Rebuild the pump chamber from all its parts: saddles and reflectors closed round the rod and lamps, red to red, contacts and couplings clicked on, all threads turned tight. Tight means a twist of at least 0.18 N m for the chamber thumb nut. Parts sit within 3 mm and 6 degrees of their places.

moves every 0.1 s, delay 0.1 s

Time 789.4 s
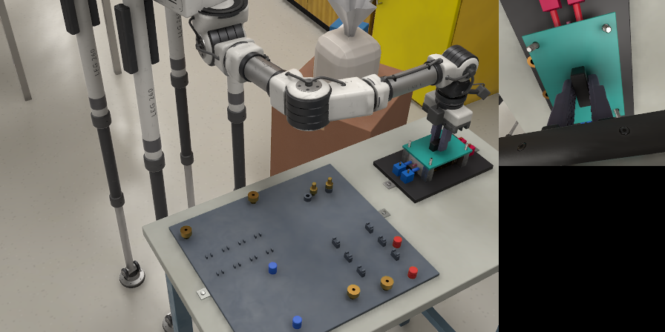C542 R612745540500600501549501413026e529689506

hold
R500492500e501494501
R500480500e499487501
R496473490500497500504e494486498
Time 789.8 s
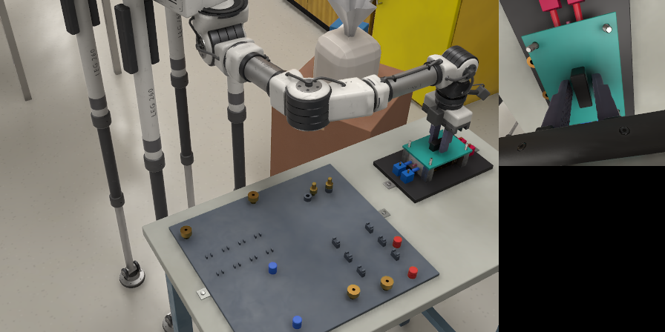C542 R612743540500600501549500413026e529686506

R490477473500492500500e486488493
R486487458500489500500
R483499450500487501500
R482506448500486501500
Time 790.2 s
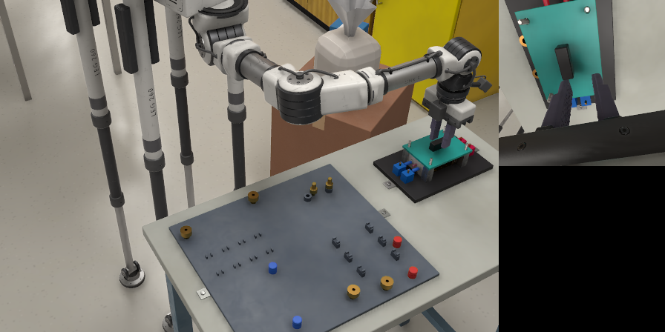C542 R608735528500600500559500419030e521684501

R483508447500486500500e475506488
R483508447500486500500e474505489
R482508447500485500500e478504491
R482509447500485500500e479506492
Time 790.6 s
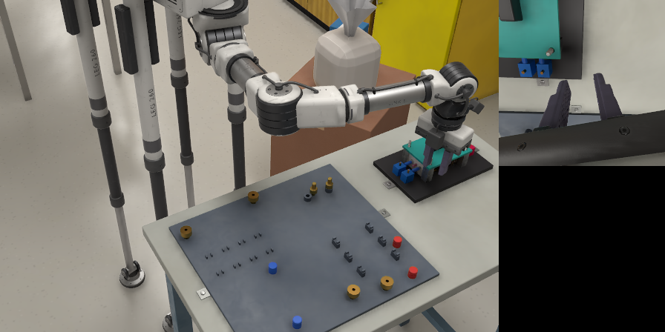C542 R601738507500600501574501433030e511687497

R482509447499486500500e481505494
R482508447499486500500e484505495
R482508447500485500500e486505496
R482508447500485500500
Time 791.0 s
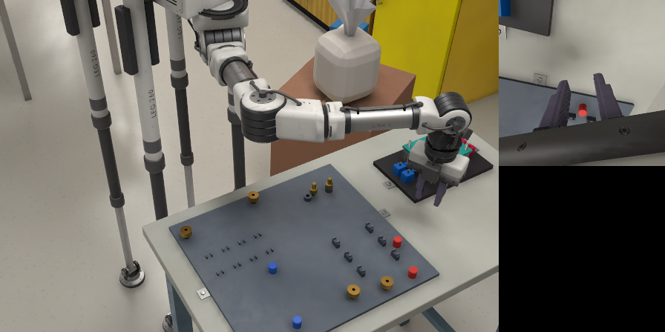C542 R594742485500600501586501449030e504689495

R482508447499486500500
R482508448499486500500
R483508449500485500500e499504500
R485511457500486500500e502505500
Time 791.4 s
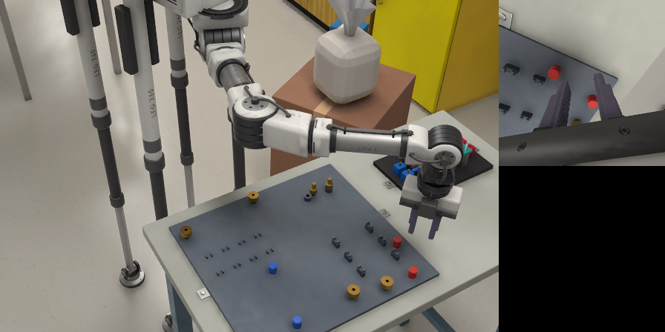C542 R586745463500600501595500468030e502692494

R490516471499488500500e502507500
R496516485499492500500e503508500
R499509494499496500500e501504500
hold
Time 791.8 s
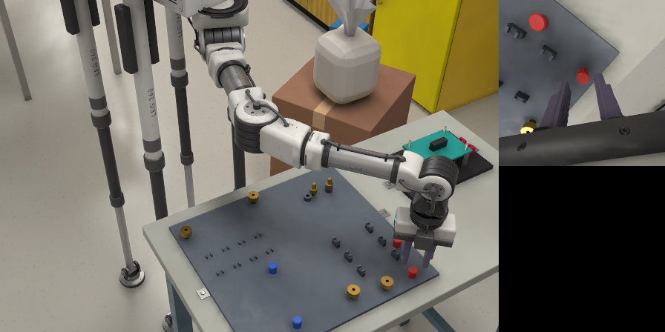C542 R583751452500600501598500482030e503694494

hold
hold
hold
R500506500
R500513501
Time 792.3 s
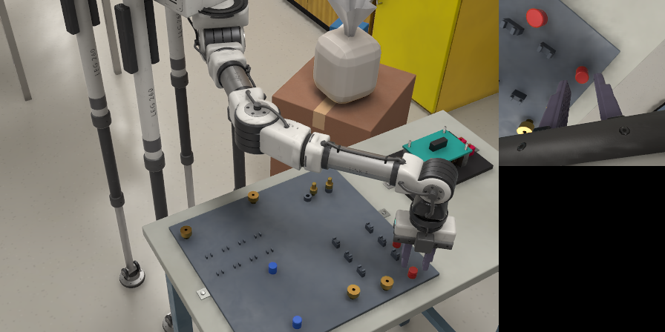C542 R583751452500600500598500482030e503694494

R501516501
R501514500
R500509500
hold
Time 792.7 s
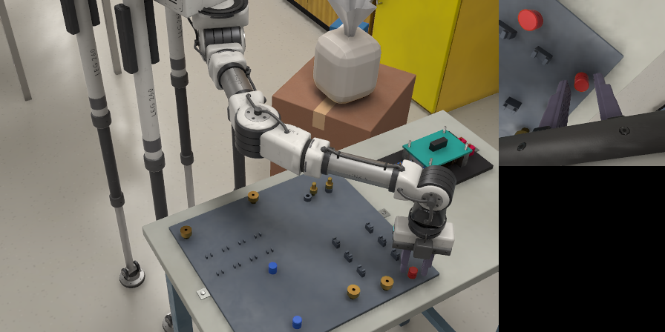C542 R583757453500600500598500482030e503698494

R500500500
R500499500501500500470
hold
R500500500500500500500
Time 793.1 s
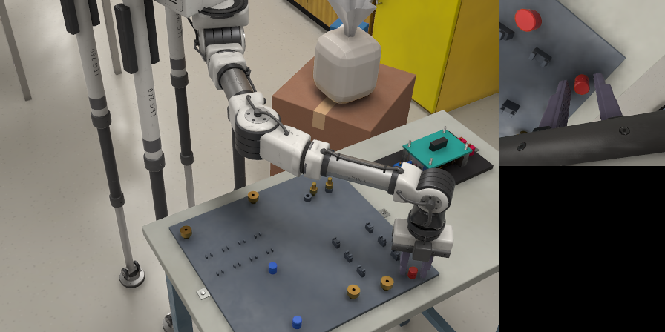C542 R583757453500600501598500482030e503698494

hold
hold
hold
hold
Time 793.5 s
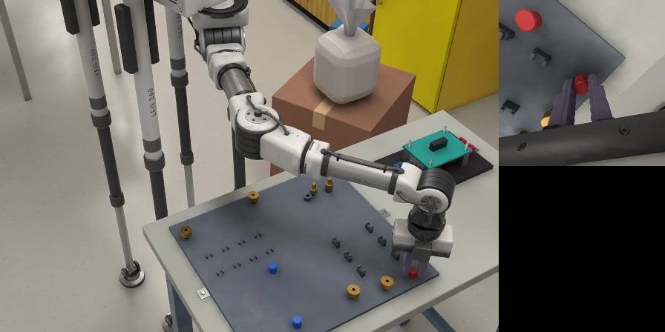C542 R583757453500600501598500482017e503698494

hold
R501486500
R502472504500499500500
R510467518500496500500e502481501
R518473534500493500500e504482502
